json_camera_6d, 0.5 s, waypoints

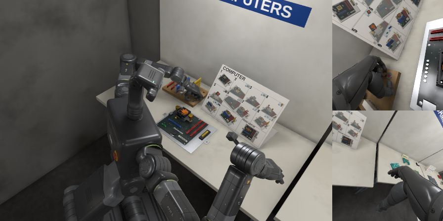R 310 235 879, -1 72 69, 93 -25 27, 96, tips 15 -12 123, 21 106 124, 4 106 125, -13 107 122, -28 104 102. L 168 -60 1636, -1 72 69, -100 3 -4, 19, tips 17 -23 107, 17 -71 108, 6 -43 74, -10 -40 66, -22 -39 60. Base. Camera 1110, 1 -72 -69
{"right": {"position": [0.310, 0.235, 0.879], "rotation": [-0.369, -0.645, 0.670, 0.930, -0.249, 0.272], "gripper": 0.096, "thumb": [0.015, -0.012, 0.123], "index": [0.021, 0.106, 0.124], "middle": [0.004, 0.106, 0.125], "ring": [-0.013, 0.107, 0.122], "little": [-0.028, 0.104, 0.102]}, "left": {"position": [0.168, -0.060, 1.636], "rotation": [0.050, 0.690, -0.722, -0.999, 0.029, -0.041], "gripper": 0.019, "thumb": [0.017, -0.023, 0.107], "index": [0.017, -0.071, 0.108], "middle": [0.006, -0.043, 0.074], "ring": [-0.010, -0.040, 0.066], "little": [-0.022, -0.039, 0.060]}, "base": [0.000, 0.000, 0.000]}

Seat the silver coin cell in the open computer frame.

{"right": {"position": [0.310, 0.235, 0.880], "rotation": [-0.369, -0.645, 0.670, 0.930, -0.250, 0.271], "gripper": 0.096, "thumb": [0.015, -0.012, 0.123], "index": [0.021, 0.106, 0.124], "middle": [0.004, 0.106, 0.125], "ring": [-0.013, 0.107, 0.122], "little": [-0.028, 0.104, 0.102]}, "left": {"position": [0.169, -0.055, 1.640], "rotation": [0.050, 0.690, -0.722, -0.999, 0.029, -0.041], "gripper": 0.019, "thumb": [0.017, -0.023, 0.107], "index": [0.016, -0.071, 0.108], "middle": [0.006, -0.043, 0.074], "ring": [-0.010, -0.039, 0.066], "little": [-0.021, -0.039, 0.060]}, "base": [0.000, 0.000, 0.000]}
